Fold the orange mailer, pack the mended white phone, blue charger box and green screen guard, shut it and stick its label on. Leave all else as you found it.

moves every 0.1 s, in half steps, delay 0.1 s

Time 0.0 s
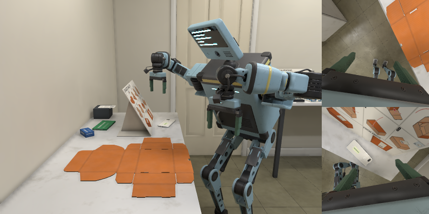C513 R494568635500600500431500573110e521530705 L560578465500600500432500573110e636534463

hold
R500496500 L500494500e496508498
R500484500e501486501 L500482500e494516497
R500468500e499476501 L500468500e493514498
R500456500e496470501 L500456500e490506501
R500452500499500501500e494468500 L499450501499500501500e489496503
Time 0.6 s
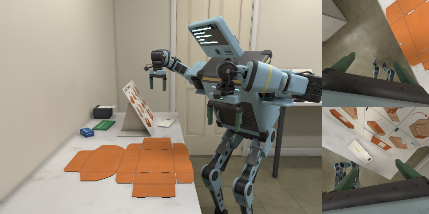C513 R494563635499600499431500573110e521527705 L560573465500600500432500573110e635536463

R500454500e496466501 L500454500e493488504
R500454500e494464500 L500454500e493482504
R500458500e494464500 L500458500e491480505
R500458500e494464500 L500458500e493476507
R500454500e494462500 L500454500e493476507
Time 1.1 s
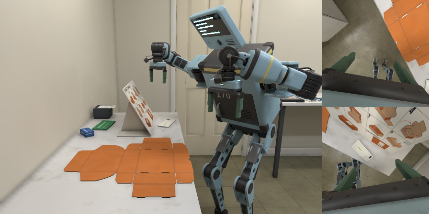C513 R495551635499600499431500573110e520518705 L560560465499600499432500573110e633533464

R500454500e494462500 L500454500e491476508
R500458500e494462500 L500458500e491478508
R500464500e496460501 L500466500e493482510
R500474500501500499500e499462501 L500478500501500499500e494486511
Re499476499 L500494500
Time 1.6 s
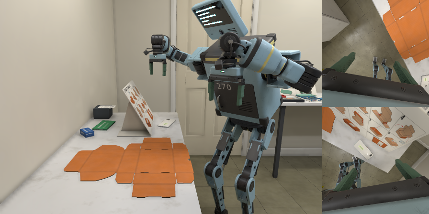C513 R494539635499600499431500573110e519507705 L560549465499600499432500573110e630526466

R500500497 L500504500
hold
hold
hold
hold
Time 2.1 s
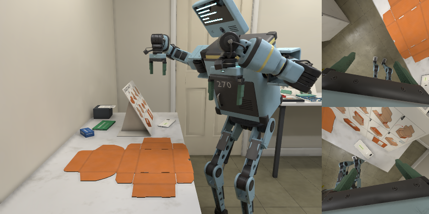C513 R495539635499600500431500573110e518505705 L560549465500600500432500573110e630526467

B501501499
B502504497
B503507493
B505510490
B507513487
B508516485
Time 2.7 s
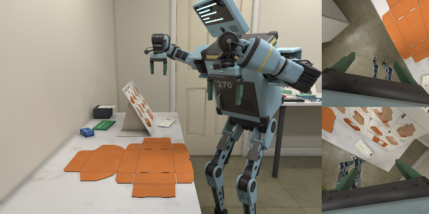C513 R496539635499600499433500574110e521505704 L559549464500600500433500574110e628526464

B510518482
B511521479
B513524477
B514526475
B515528473
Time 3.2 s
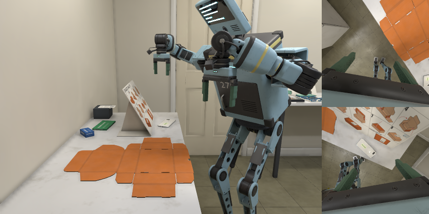C513 R501539632499600499438500579110e531505700 L552549457500600500439500579110e621526453

B516530470
B518532468
B519533467
B519535465
B520537464
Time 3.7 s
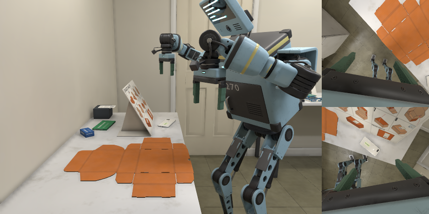C513 R510539627499600500447500585110e547505691 L540549447500600500448500585110e609526435

B521538463
B521538462
B522539461
B522539462
B522539461
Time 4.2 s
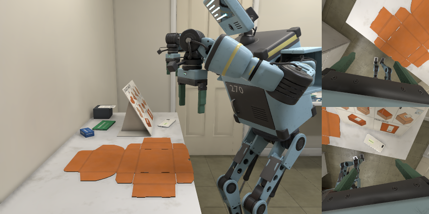C513 R519539620499600500460500592110e565505678 L524549437500600500460500592110e590526416

B521539461
R500500500 B521538462
B521538462
B521537463
B520536464
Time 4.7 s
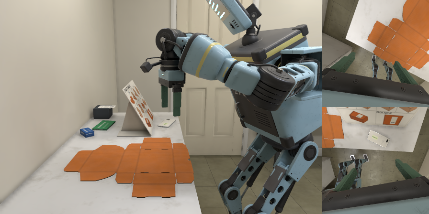C513 R527539611499600500474500596110e581504662 L506549430500600500474500597110e568526399

B519535466
B518534467
B517532469
B516530470
B515528472
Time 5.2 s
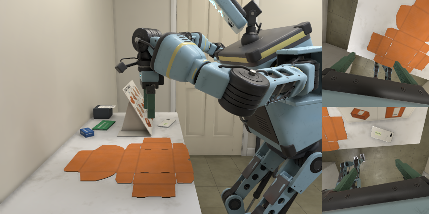C513 R534539602499600500486500599110e594504646 L490549425500600500486500599110e547526387

B514526474
B513523477
B511520480
B510518483
B508515485
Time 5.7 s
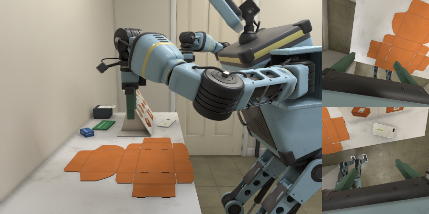C513 R537539595499600500495500600110e601505633 L477549423500600500496500600110e531526380

B506512488
B505510491
B503507494
hold
hold
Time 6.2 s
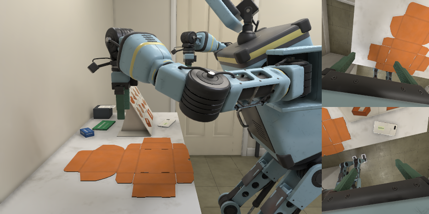C513 R539539592499600500499500600110e604505627 L471549423500600500500500600110e524526377

hold
hold
hold
hold
hold
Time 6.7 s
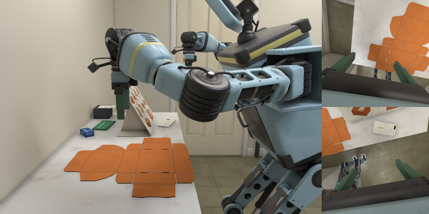C513 R539539592499600500499500600110e604505627 L472549423500600500500500600110e524526377

hold
hold
R500500497500502500500
R500502494497504500500
R499504493494506500500
R499504490494508500500
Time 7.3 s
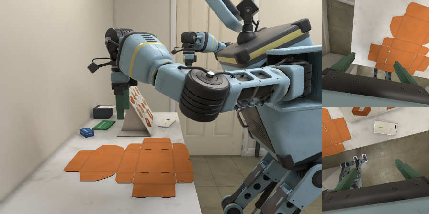C513 R539539591499600499501501600110e604505627 L472549423500600500500500600110e524526377

R499504484492510500500
R498504480489512500500
R498504477487516498500
R496506476487520498500e497508503
R498506472484522498500e496510501
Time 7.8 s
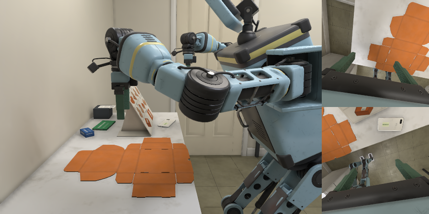C513 R539540587499600491511509599110e604505627 L472549423500600500500500600110e524526377

R496506467482522495500
R498504466480526494500
R497504462479528492500e499504501
R497502459478530491500e500508503
R497500456476534490500e500510503
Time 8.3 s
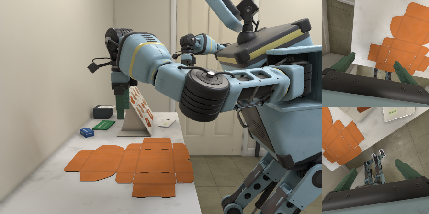C513 R538541577500596472537526589110e604506628 L472549423500600500500500600110e524526377

R497498456473536487500e499510501
R497496453473538484500e499508501
R495494452472540480500e499504501
R495490449469540477500e500508503
R494486450468542472500e497510503
